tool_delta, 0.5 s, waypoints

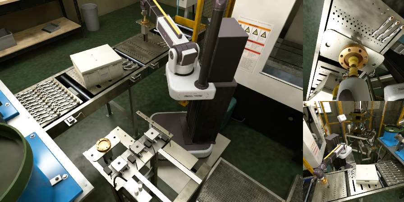R -60 721 1712, 0 100 0, 100 0 -2, 0. Camera 928, 0 71 71, 100 0 0

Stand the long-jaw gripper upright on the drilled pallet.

R500500510500500500500
